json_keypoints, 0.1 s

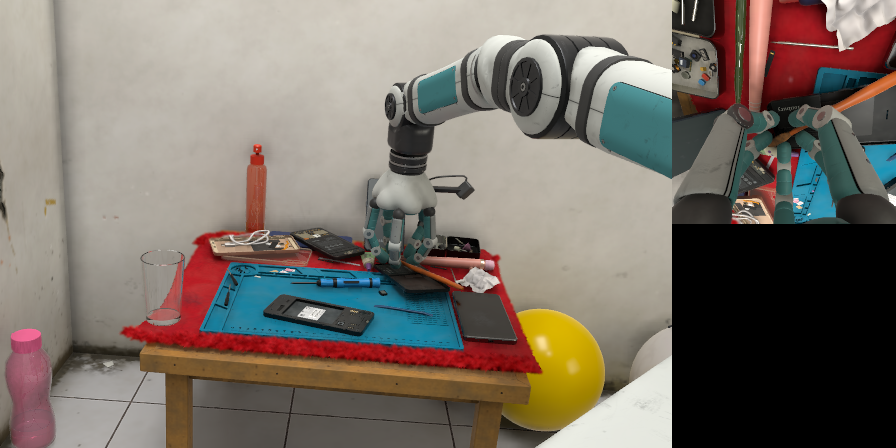R 744 -355 35, 6 -6 -100, 6 100 -6, 30, tips 0 -23 146, 21 -7 147, 13 19 146, -13 19 147, -22 -7 147. Camera -4 525 460, 68 -66 -31, -68 -73 6
{"arm": {"points": [737.2, -347.6, 154.2, 742.3, -379.5, 36.0, 745.5, -330.0, 33.2], "thumb": [0.0, -22.6, 146.4], "index": [21.4, -7.2, 146.7], "middle": [13.2, 18.5, 146.5], "ring": [-13.4, 18.8, 146.9], "little": [-21.6, -7.0, 146.9]}}

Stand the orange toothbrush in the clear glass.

{"arm": {"points": [737.2, -347.5, 154.3, 742.7, -375.2, 35.9, 745.3, -334.2, 33.5], "thumb": [0.0, -18.6, 146.4], "index": [16.4, -5.2, 146.7], "middle": [10.2, 14.5, 146.4], "ring": [-10.4, 13.8, 146.9], "little": [-15.7, -5.0, 147.0]}}
